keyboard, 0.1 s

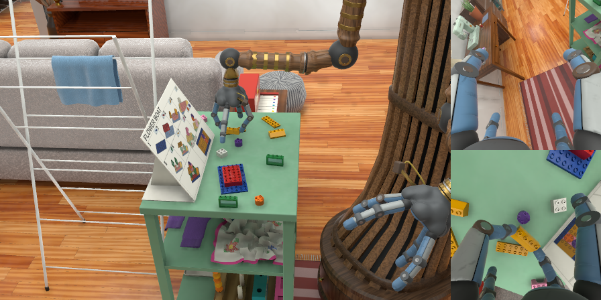R -46 1049 1671, -4 99 -13, -95 0 30, 59, tips 0 -40 178, 122 0 174, 0 38 178, -121 0 174. L 287 827 789, -75 65 -7, -16 -8 98, 195, tips 0 110 179, 110 0 179, 0 -110 179, -110 0 179. Base. Camera 1869, -4 57 82, 100 7 0

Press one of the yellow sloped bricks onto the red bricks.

R> a1 r1 s24 q3 x15 index -2 0 1 ring 1 0 0
